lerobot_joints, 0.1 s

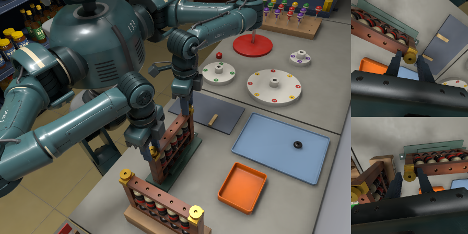R joints 100 43 -86 120 -79 95 60, 368 -138 166, 0 1 -100, -31 95 1, 35. L joints 94 25 -80 118 99 -98 -60, 337 43 167, 0 0 -100, -43 90 0, 35. Torso joints 376. Base. Camera 743 -386 744, -51 47 -72, 74 67 -8
{"right_j1.pos": 99.5, "right_j2.pos": 43.3, "right_j3.pos": -86.2, "right_j4.pos": 120.4, "right_j5.pos": -78.8, "right_j6.pos": 94.8, "right_j7.pos": 60.1, "right_grip.pos": 32, "left_j1.pos": 94.2, "left_j2.pos": 24.8, "left_j3.pos": -79.8, "left_j4.pos": 118.0, "left_j5.pos": 99.0, "left_j6.pos": -98.4, "left_j7.pos": -60.3, "left_grip.pos": 32, "t1.pos": 376.2, "forward.pos": 0.0, "left.pos": 0.0, "turn_left.pos": 0.0}

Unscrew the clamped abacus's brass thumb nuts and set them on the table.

{"right_j1.pos": 99.5, "right_j2.pos": 43.3, "right_j3.pos": -86.2, "right_j4.pos": 120.4, "right_j5.pos": -78.8, "right_j6.pos": 94.8, "right_j7.pos": 60.1, "right_grip.pos": 11, "left_j1.pos": 94.2, "left_j2.pos": 24.8, "left_j3.pos": -79.8, "left_j4.pos": 118.0, "left_j5.pos": 99.0, "left_j6.pos": -98.4, "left_j7.pos": -60.4, "left_grip.pos": 11, "t1.pos": 376.2, "forward.pos": 0.0, "left.pos": 0.0, "turn_left.pos": 0.0}
